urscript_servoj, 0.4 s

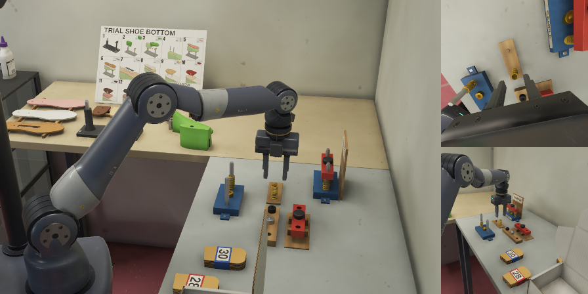R joints -16 49 45 1 86 -56, 627 165 81, -1 1 -100, 95 -31 -1, 40. Torso joints 387. Base. Camera 287 -1069 821, 14 88 -46, 99 -15 0
servoj([-0.2775, 0.8628, 0.7854, 0.0132, 1.4939, -0.9757])
rq_move(163)
set_torso([0.387])
set_base([0.000, 0.000, 0.0000])

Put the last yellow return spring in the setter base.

servoj([-0.2790, 0.8674, 0.7992, 0.0123, 1.4739, -0.9742])
set_base([0.000, 0.000, -0.0001])
